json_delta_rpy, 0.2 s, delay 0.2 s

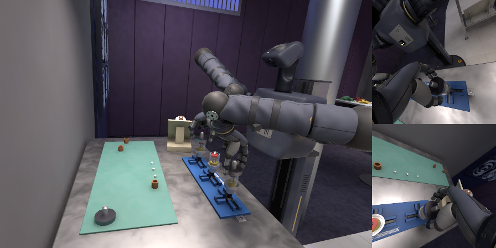R 405 -26 986, 0 0 -100, 76 -65 0, 57, tips 15 10 125, 24 83 126, 6 82 125, -10 41 58, -22 41 53. L 417 241 987, 0 0 -100, 90 44 0, 57, tips 14 -10 124, 25 -82 125, 6 -82 125, -10 -41 59, -22 -40 53. Base. Camera 777 749 1281, -35 -90 -27, -94 34 8

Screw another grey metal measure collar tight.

{"right": {"position": {"x": -0.5, "y": 0.1, "z": 0.2}, "rotation": {"roll": 0.3, "pitch": 0.3, "yaw": 23.5}, "grip": 0.60, "ring": {"ring_x": 0.1, "ring_y": 0.2, "ring_z": 1.2}, "little": {"little_x": 0.2, "little_y": -0.5, "little_z": 1.1}}, "left": {"position": {"x": 0.4, "y": 0.3, "z": -0.2}, "rotation": {"roll": 0.4, "pitch": 0.2, "yaw": 24.4}, "grip": 0.59, "ring": {"ring_x": 0.0, "ring_y": 0.2, "ring_z": 1.4}, "little": {"little_x": 0.2, "little_y": -0.5, "little_z": 1.1}}}
